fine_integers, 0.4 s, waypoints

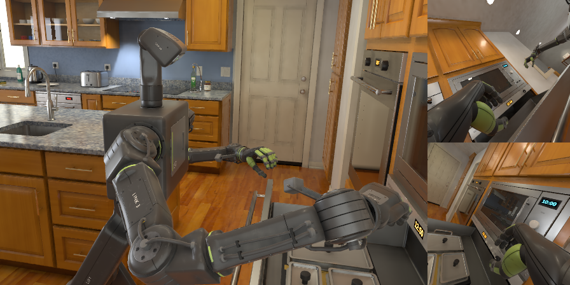R 556 -331 1164, 23 54 -81, 56 60 57, 31, tips 15 24 124, 21 69 125, 4 70 125, -13 71 122, -28 73 109. L 357 279 1038, 59 -64 -50, -30 40 -86, 31, tips 15 -24 125, 21 -70 125, 4 -70 125, -12 -70 122, -28 -72 109. Base. Camera 355 -984 1487, -15 95 -27, 99 16 2
55632,-33101,116357,9942,27764,9644,3115,1515,2359,12425,2111,6946,12544,449,7002,12535,-1292,7051,12188,-2751,7274,10888,35705,27939,103760,-8290,22851,-12931,3129,1466,-2361,12465,2069,-6970,12523,400,-7009,12529,-1241,-7016,12189,-2782,-7241,10909,0,0,0

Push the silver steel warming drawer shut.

55664,-33299,117357,10157,27670,9949,3189,1529,2386,12338,2075,6966,12589,450,6995,12538,-1295,7044,12191,-2758,7351,10937,27489,28647,96760,-6476,25216,-10567,3110,1463,-2369,12465,2065,-6966,12525,400,-7132,12541,-1244,-7011,12192,-2773,-7248,10907,12,-19,2
